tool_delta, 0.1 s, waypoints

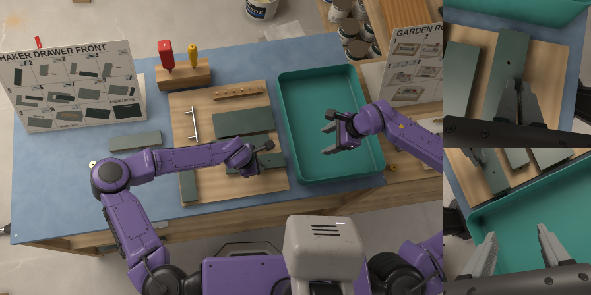R 316 1060 398, -37 93 4, 10 0 100, 60. L 115 1162 347, 41 91 7, 16 1 -99, 10. Base. Camera 2066, 0 94 34, 100 0 0

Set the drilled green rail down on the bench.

R499501500500500501500 L507495487500499500531 B500500499
